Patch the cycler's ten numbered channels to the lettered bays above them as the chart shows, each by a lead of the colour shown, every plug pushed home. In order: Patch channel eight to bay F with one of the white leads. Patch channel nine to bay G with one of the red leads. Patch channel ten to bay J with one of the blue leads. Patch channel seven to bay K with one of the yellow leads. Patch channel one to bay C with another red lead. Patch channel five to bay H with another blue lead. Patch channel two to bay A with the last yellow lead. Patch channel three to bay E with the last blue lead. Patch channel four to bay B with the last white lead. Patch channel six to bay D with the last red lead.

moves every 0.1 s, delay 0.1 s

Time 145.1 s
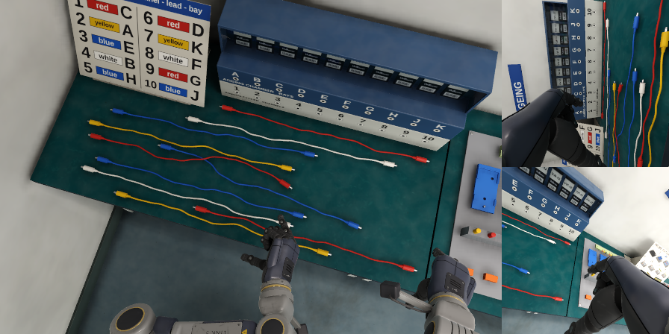C574 R580719256500600500556500583072t515488623i516605624m506544574r490540567l478539560e550727187 L503744280449563558430509429072t515512623i516394624m506456574r490460566l478461560e438738232

L493505498502501506500e494497502
L494504498501501505500e495497501
L495503499500501504500
L496502499500500503500
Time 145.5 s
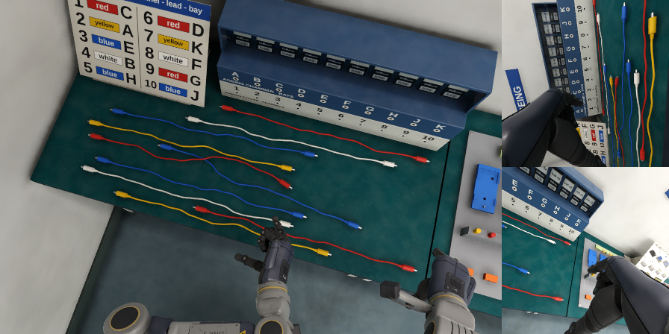C574 R580719256500600500556500583072t515488623i516605624m506544574r490540567l478539560e550727187 L500746280445557561428505431072t515512623i516394624m506456574r490460566l478461560e435737232

hold
L500500498
L500500499
hold
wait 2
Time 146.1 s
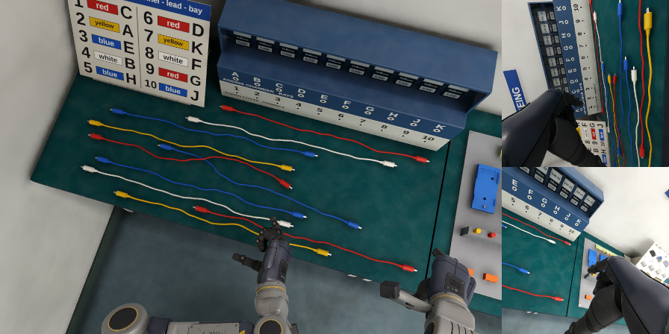C574 R580720256500600500556500583072t515488623i516605624m506544574r490540567l478539560e550727186 L499747280444556561428504430072t515512623i516394624m506456574r490460566l478461560e434737232

hold
L500499498
L500498497
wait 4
R503499497500500499500
R508499495500501497500
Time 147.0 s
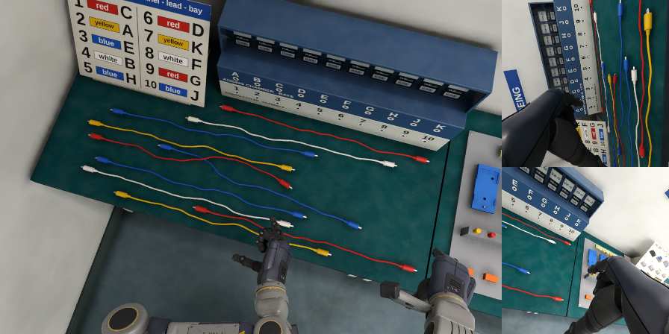C574 R580720256500600500556500583072t515488623i516605624m506544574r490540567l478539560e550727186 L499747280444556561428504430072t515512623i516394624m506456574r490460566l478461560e434737232

R514499493500502494500e511504496
R520498491500503492500e517505494
R525498488499503489500e520506492
R529498485499503487500e523508489
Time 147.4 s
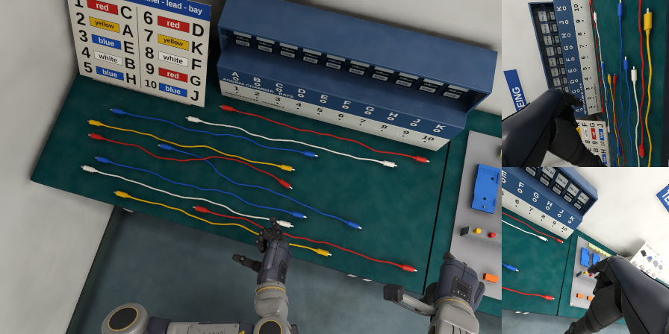C574 R586719254508600499558496581072t515488623i516605624m506544574r490540567l478539560e554728185 L499747280444557561428504430072t515512623i516394624m506456574r490460566l478461560e434737232

R531500482498503486500e525509486
R532501480497503484500e527509483
R531502478496503483500e528510480
R530504475495503483500e528510477
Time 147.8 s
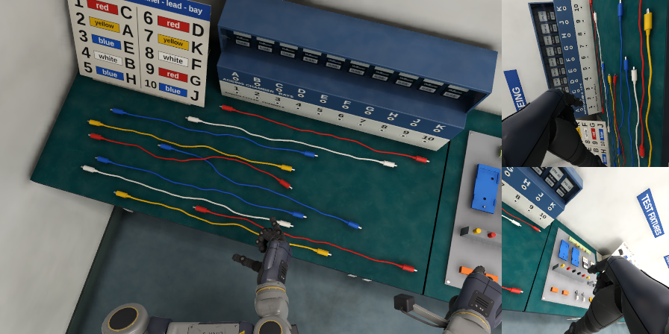C574 R600719246530595494560486579072t515488623i516605624m506544574r490540567l478539560e565732178 L499747280444556561428504430072t515512623i516394624m506456574r490460566l478461560e434737232

R528507473493502483500e527510473
R524510472492501484500e526510470
R520513472492500485500e523511468
R516516472491499486500e520511466
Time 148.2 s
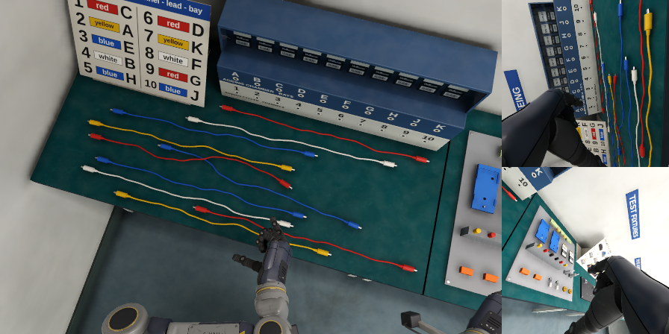C574 R613722235552584484558479579072t515488623i516605624m506544574r490540567l478539560e577737166 L499747280444556561428504431072t515512623i516394624m506456574r490460566l478461560e434737232

R511518472490498487500e516509465
R507520472490497489500e513509465
R503522473490497492500e509508467
R499523475490496494500e506508469
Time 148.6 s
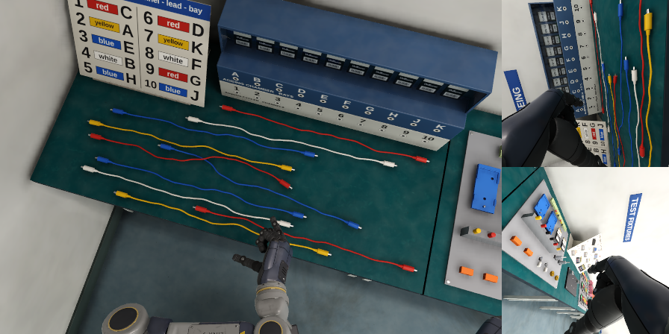C574 R619729222568569475551480584072t515488623i516605624m506544574r490540567l478539560e583741150 L499747280444556561428504430072t515512623i516394624m506456574r490460566l478461560e434737232

R496521477491496495500e503507471
R494520478492496496500e501506473
R492519481493496498500e499505476
R490517483494496499500e498504480
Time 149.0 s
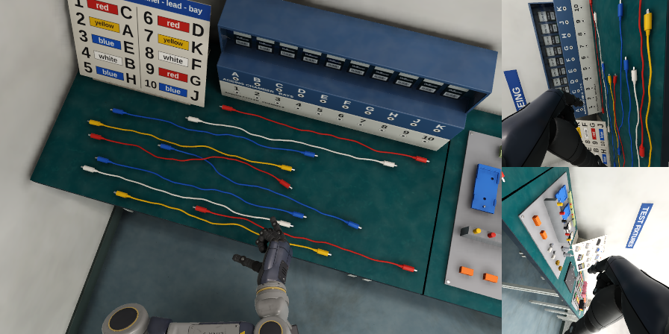C574 R617738212575559470544488589072t515488623i516605624m506544574r490540567l478539560e584745137 L499747280444556561428504430072t515512623i516394624m506456574r490460566l478461560e434737232

R490514486496497500500e497504483
R491512488497497500500e497503486
R492509491497498500500e497502490
R494506493498499500500e498501494
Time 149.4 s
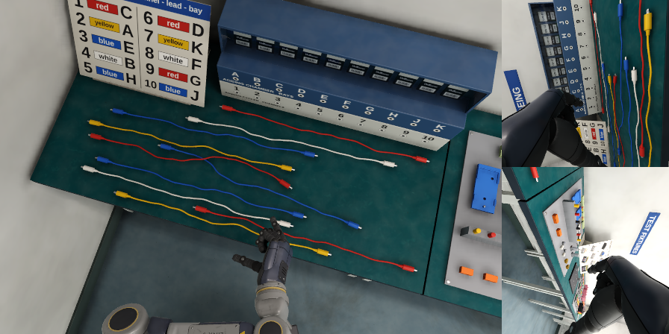C574 R613745206577556471539494592072t515488623i516605624m506544574r490540567l478539560e583747128 L499747280444556561428504430072t515512623i516394624m506456574r490460566l478461560e434737232

R497503495499499501500
R498501497
R499500499
hold
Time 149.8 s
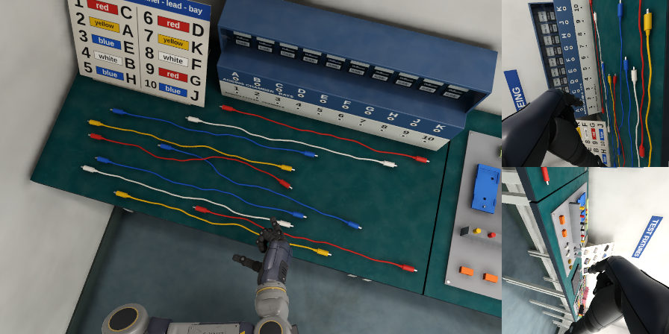C574 R612747204577556471538496593072t515488623i516605624m506544574r490540567l478539560e582747126 L499747280444556561428504430072t515512623i516394624m506456574r490460566l478461560e434737232

hold
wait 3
R500499498
hold
R499499498
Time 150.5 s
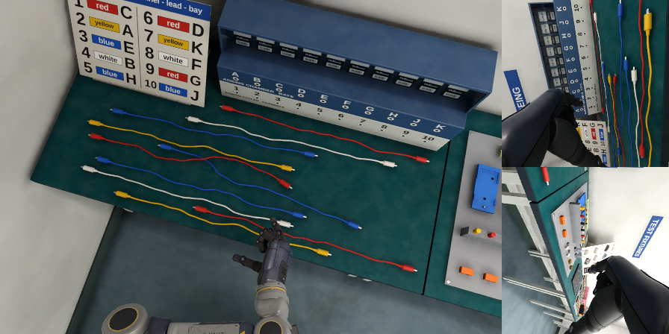C574 R612747204577556471538496593072t515488623i516605624m506544574r490540567l478539560e582747126 L499747280444556561428504430072t515512623i516394624m506456574r490460566l478461560e434737232

hold
hold
R500500499499500499500t500505501i499495501 L500500499501501501500t500495501i500505501
Rt500512501i499489501 Lt500488501i500511501
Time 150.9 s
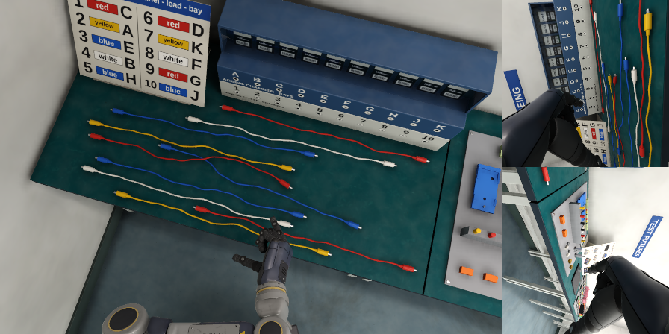C574 R611747204577556471538496593072t515488623i516605624m506544574r490540567l478539560e581747126 L499747280444556561428504430072t515512623i516394624m506456574r490460566l478461560e434737232

Ri500489501 Li500512501
Rt500513500i500487500 Lt500487500i500513500
Rt500513500i500487500 Lt500487500i500513500
Rt500514500i500487500 Lt500486500i500513500
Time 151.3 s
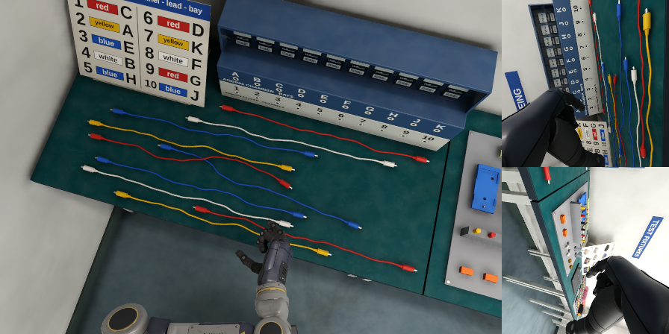C574 R612747204578555470538497593052t515500624i515592625m506544574r490540567l478539560e582747126 L500747280444555562428503431052t515500624i516408625m506456574r490460566l478461560e434737232

Rt500514500i500487500 Lt500486500i500513500
R499500499t500512500i500488500 L499500499t500488500i500512500
R499504499t500510500i500488500e500504501 L499503499t500490500i500512500e500503501
R500510499t500508500i500490500e501510501 L499509499t500492500i500509500e500509502
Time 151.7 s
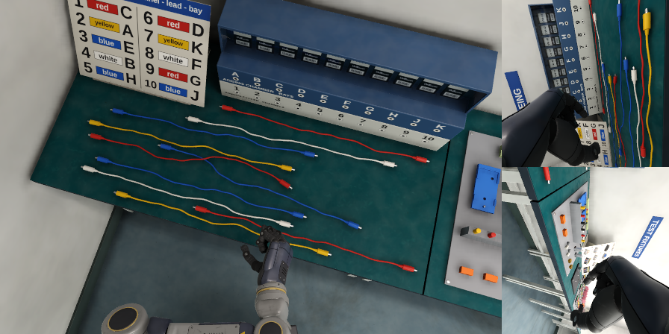C574 R612747204578555470538497593028t515517624i515576625m506544574r490540567l478539560e582747126 L499747280444555562428503431028t515483624i516425625m506456574r490460566l478461560e434737232

R500512499t500507500i500495500e501513501 L500512499t500493500i499504500e500512501
R500508500t500502500i500497500e501509501 L500509500t500498500i499503500e501510501
Rt500503500 Lt500497500
R499500499t500503499i500495499r500500499l501500499 Lt500496499i501505499r500499499l501500499
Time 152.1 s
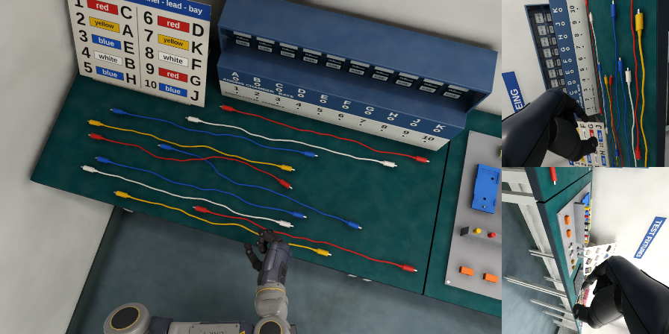C574 R612751204578555470538497593015t515525624i515568625m506543574r490540567l478539560e582752126 L500751280444555562428503431015t515475624i515432625m506456574r490460566l478461560e434741232

Rt500502500i500499500l501500500 Lt500498500i500501500r500499500l501500500
Rt500504499i500496499 Lt500496499i500504499r500500499l501500499
Rt500500501i500502500 Lt500501501i500498501r500500501l500501500
Li500499500l500501500 B502501501
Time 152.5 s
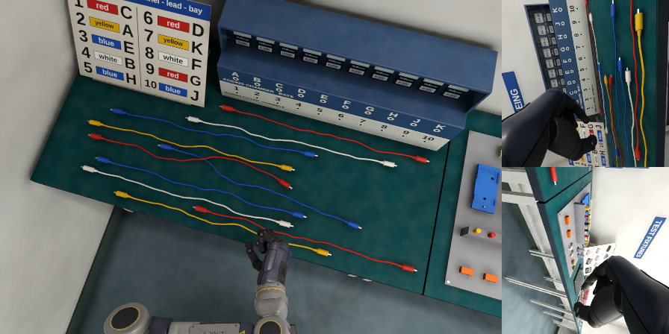C574 R611751204578555470538497593010t515528624i515564625m506543574r490540566l479539559e582752126 L499751280444555562428503431010t515471624i515436625m506456574r490460566l479461559e434741232

Ll500500501 B508505505
B518511511
L499501502l500499500 B528516517
Lr500500499 B537521522
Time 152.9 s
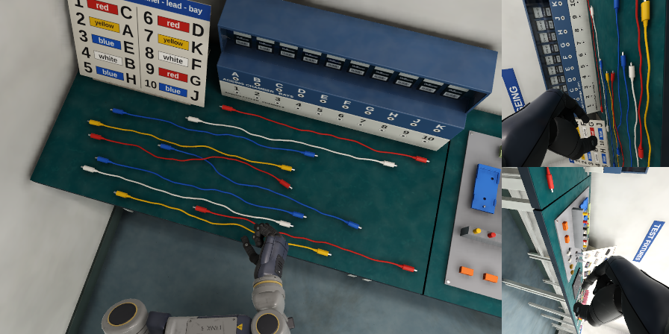C574 R610751212578556472535496593012t515527625i516566625m506544574r490540566l479539560e582752132 L497751285443555561429504430013t515473625i516434625m506456574r490460567l479461560e433741236

B544526526
B550530529
B553533532
B555534534
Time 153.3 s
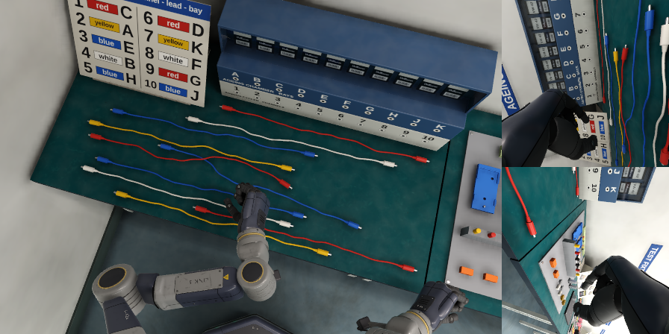C574 R605752246580556479528497596012t515527625i516566625m506544574r490540566l479539560e584752161 L486751310438555555435503424013t515473625i516434625m506456574r490460566l478461560e426741253

B555533534
R499499498 B553532532
B550530530
B545527527
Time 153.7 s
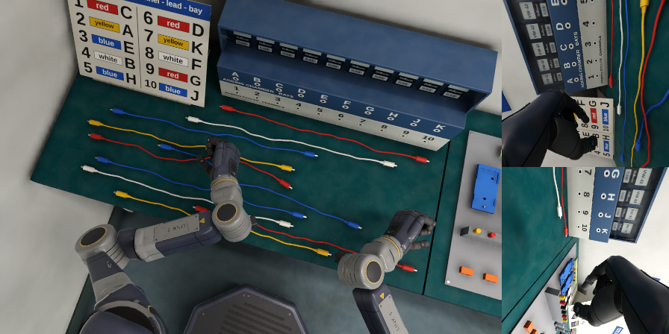C574 R594752285582555487518497598012t515527625i516566625m506544574r490540566l479539560e582752199 L469752337433555549443503418013t515473625i516434625m506456574r490460566l478461560e416741274

B538523523
B529517518
B520511512
B510506506
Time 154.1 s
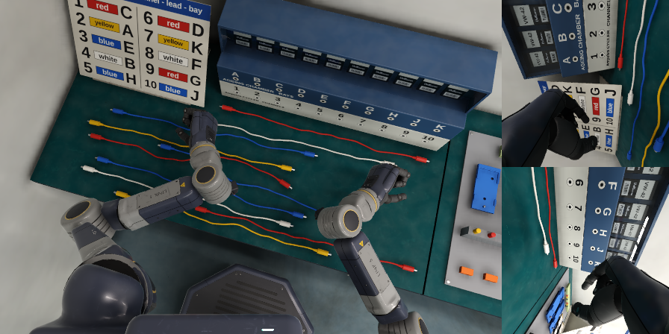C574 R585752310583555492511497599012t515527625i516566625m506544574r490540566l479539560e578752225 L457752353430556544449503414013t515473625i516434625m506456574r490460566l478461560e407741288

hold
hold
hold
hold
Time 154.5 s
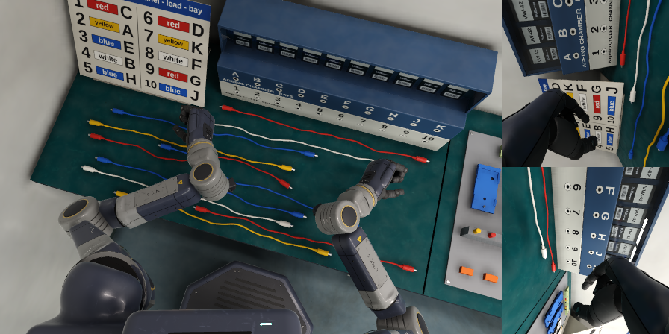C574 R585751311583555493511497599012t515527625i516566625m506544574r490540566l479539560e577752228 L456751353429555544449504414013t515473625i516434625m506456574r490460566l478461560e406741290

hold
hold
hold
hold
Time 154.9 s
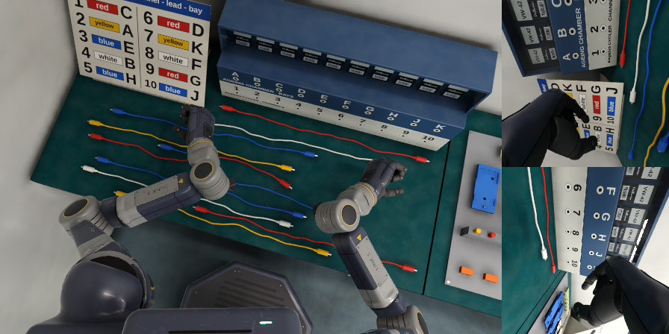C574 R585752312583555493511497599012t515527625i516566625m506544574r490540566l479539560e577752229 L456752354429555544449503414013t515473625i516434625m506456574r490460566l478461560e406741290

hold
hold
Le505508493
Le513520482
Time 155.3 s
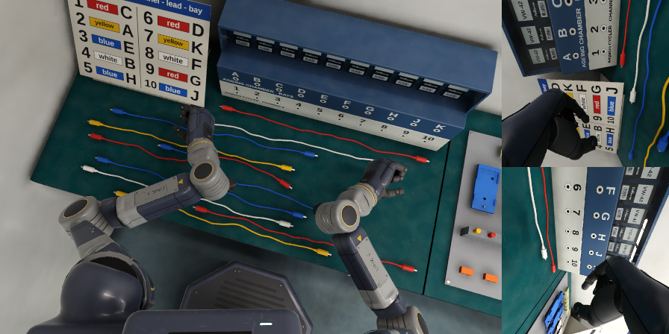C574 R585751312583555493511497599012t515527625i516566625m506544574r490540566l479539560e577752229 L456751354429555544449503414013t515473625i516434625m506456574r490460566l478461560e406741290

Le520526474
Le523526472
Le525523472
Le526520473
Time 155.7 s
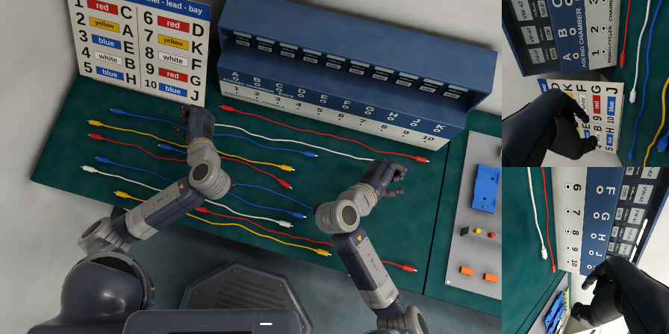C574 R585751312583555493511497599012t515527625i516566625m506544574r490540566l479539560e577752229 L456751354429556544449503414013t515473625i516434625m506456574r490460566l478461560e413751280

Le527517475
Le526514477
Le524510480
Le522507483
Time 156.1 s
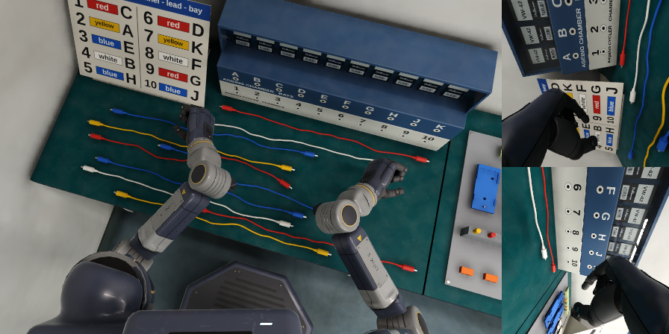C574 R585751312583555493511497599012t515527625i516566625m506544574r490540566l479539560e577752229 L456751354429556544449503414013t515473625i516434625m506456574r490460566l478461560e424758269

Le519506485
Le516504488
Le514503490
Le512502492
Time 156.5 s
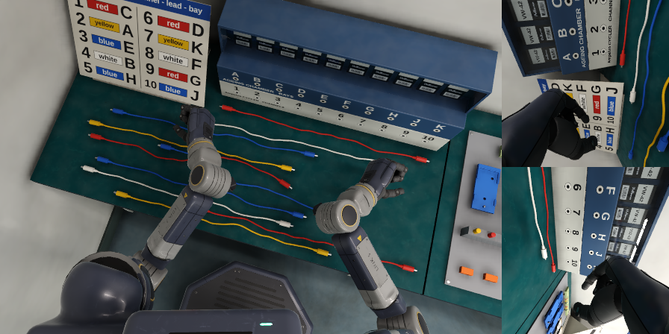C574 R585751312583555493511497599012t515527625i516566625m506544574r490540566l479539560e577752229 L456751354429556544449503414013t515473625i516434625m506456574r490460566l478461560e433761262

hold
hold
hold
hold
R500501500500501500500 L501510506499497499500
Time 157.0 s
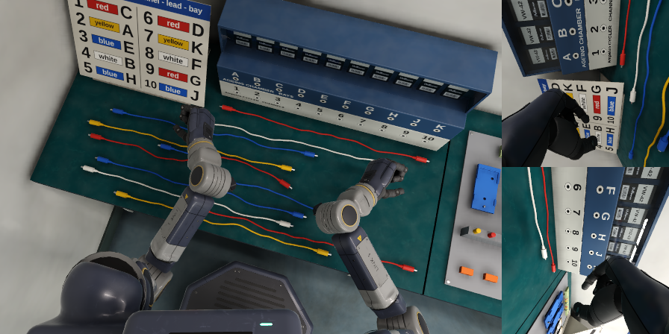C574 R585751312583555493511497599012t515527625i516566625m506544574r490540566l479539560e577752229 L456751354429555544449503414013t515473625i516434625m506456574r490460566l478461560e436762259

R501505502 L503520513499494497500
R501515507501502500500 L503519514499494497500e502498514
R502527512501503501500 L502515511499495498500
R503535518500504501500 L502513509500496498500
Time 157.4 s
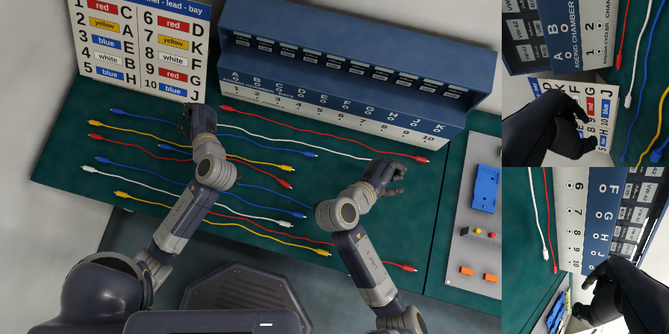C574 R585755313583555491513496599012t515527625i516566625m506544574r490540566l479539560e577752229 L457758358428558538455503411013t515473625i516434625m506456574r490460566l478461560e436761264

R504537524500505500500 L501513509500496498500
R505529532500506500500 L502516511499494497500
R506517536501507502500 L503521515499493497500
R505510531502505506500 L503523517499493497500
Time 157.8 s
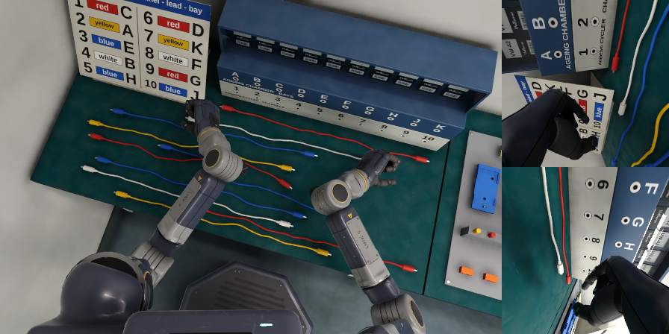C574 R587770324581556484521497598012t515527625i516566625m506544574r490540566l479539560e575751237 L458765363427561532463504407013t515473625i516434625m506456574r490460566l478461560e436760269

R503507520503503509500e503491518 L503522515499493496500
R502503509502501507500 L502513508
R501499501501500503500
hold
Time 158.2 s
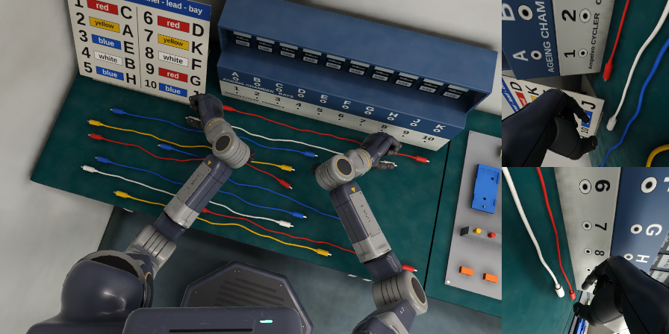C574 R589774334575564481527497596012t515527625i516566625m506544574r490540566l479539560e576747246 L460774369427564524471503404013t515473625i516434625m506456574r490460566l478461560e438758276

R499499499 L500499499500500500500
hold
R500501500 L500501499
R500508499 L499508499500499500500
